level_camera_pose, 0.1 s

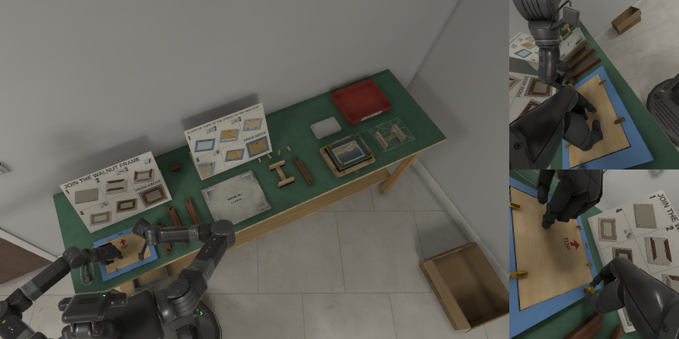R -499 1668 521, 6 97 23, -92 -4 40, 4, tips 16 33 124, 16 59 126, 6 45 63, -10 43 56, -22 42 51. L -620 1661 385, -2 100 -2, -87 -3 -49, 9, tips 19 -36 110, 15 -75 129, 6 -44 74, -10 -40 66, -22 -39 60. Base. Camera 1709, 1 89 46, 100 -1 0
R375917380506597523408496540004t500500500i500500500m500500500r500500500l500500500 L345915346498600498413497451009t500500500i500500500m500500500r500500500l500500500 B500500500

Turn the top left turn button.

R375917380506597523408496540000t501513496i503485495 L345915346498600498413497451067t497545514i500469495l501500500
